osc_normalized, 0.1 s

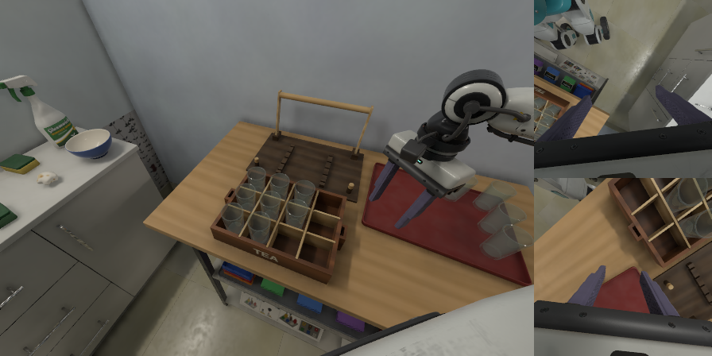R 337 -370 130, 0 5 -100, 100 10 1, 69. L 337 330 322, 0 0 -100, 0 100 0, 128. Base. Head -17 46. Camera 147 -24 520, 67 -21 -72, -30 -96 0

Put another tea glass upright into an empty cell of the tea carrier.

[-0.062, -0.128, 0.000, 0.006, 0.003, 0.000, -0.07, 0.000, 0.000, 0.000, 0.000, 0.000, 0.000, -1.00, 0.000, 0.000, 0.000, 0.000, 0.000]
